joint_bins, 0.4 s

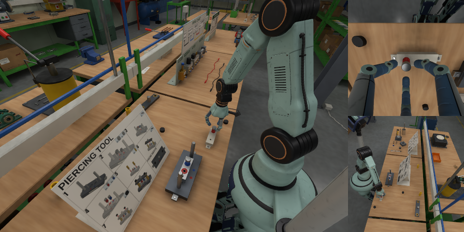R joints 44 17 138 12 20 -114, 223 -226 74, 0 -1 -100, 52 86 0, 42, tips 0 -30 147, 25 14 147, -25 15 147. Torso joints 302. Base. Camera 212 471 704, 26 -71 -66, -93 -37 4

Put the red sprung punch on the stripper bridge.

127 137 128 134 119 123 68 128 128 129 129 129 129 127 128 129 128 128 128 128
